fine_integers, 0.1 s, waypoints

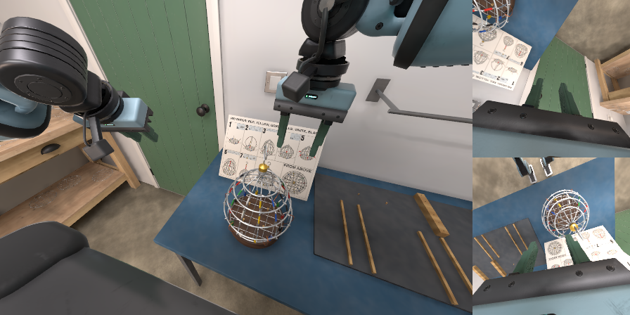R 455 -11 393, 0 0 -100, 15 99 0, 56. L 409 344 371, 53 16 -84, -30 96 0, 32. Base. Head 18 40. Camera 163 26 584, 73 24 -64, 31 -95 0
45548,-1058,39301,-2418,-31320,-46,5559,40856,34408,37135,-3846,25349,1098,3221,0,0,0,3151,6994

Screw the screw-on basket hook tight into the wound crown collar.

done
